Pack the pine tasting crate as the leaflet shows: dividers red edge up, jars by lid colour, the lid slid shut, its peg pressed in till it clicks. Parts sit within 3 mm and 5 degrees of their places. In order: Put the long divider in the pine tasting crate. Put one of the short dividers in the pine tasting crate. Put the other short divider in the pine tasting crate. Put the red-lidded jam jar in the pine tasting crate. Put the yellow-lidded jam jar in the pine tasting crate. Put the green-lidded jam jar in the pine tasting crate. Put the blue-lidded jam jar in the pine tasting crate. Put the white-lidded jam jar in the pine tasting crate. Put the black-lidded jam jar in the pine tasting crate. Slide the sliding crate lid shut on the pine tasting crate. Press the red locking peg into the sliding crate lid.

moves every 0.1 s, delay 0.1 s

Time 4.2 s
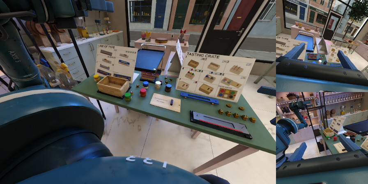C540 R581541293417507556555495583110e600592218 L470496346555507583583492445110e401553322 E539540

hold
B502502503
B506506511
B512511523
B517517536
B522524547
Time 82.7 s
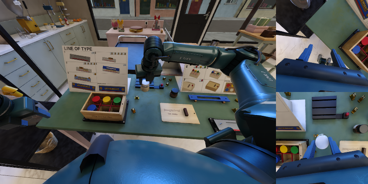C545 R507580349495594533599500515043e584537326 L400583297485595527588500548062e366546222 E481546

R447500475500499501500e448499514
R447499475e446499510
R446500475500499501500e444499506
R447500475500498500500e442498501
R448500475e444498497
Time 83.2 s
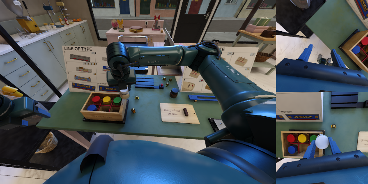C545 R479581336494594533599500516043e555536333 L401583297485595527588500548062e366546222 E481546

R451500476
R456500478500499501500
R468500484
R480499491
R491499496
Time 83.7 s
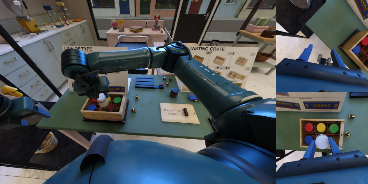C545 R455581324494594533598500518043e530536330 L401583297485595527588500548062e366546222 E481546

hold
hold
hold
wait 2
R500506500
R500514500501499500500
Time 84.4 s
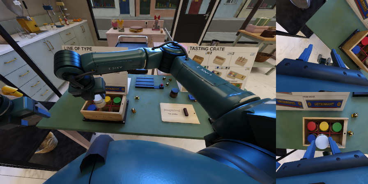C545 R453581323493594533598500518043e527535329 L400583297485595527588500548062e366546222 E481546

R500524500
R500530500
R501534500
R501533499
R500527499
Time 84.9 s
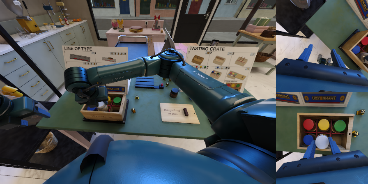C545 R453593323493594534598500519043e528542329 L400583297485595527588500548062e366546222 E481546

R500519500
R500511500
R500506500
R500503500
hold
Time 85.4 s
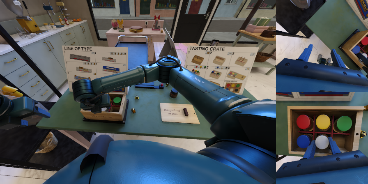C545 R453602323493594534598500519043e528547329 L400583297485595527588500548062e366546222 E481546

hold
R500501500
R500500501500500500510
R500500501500500500505
hold
hold
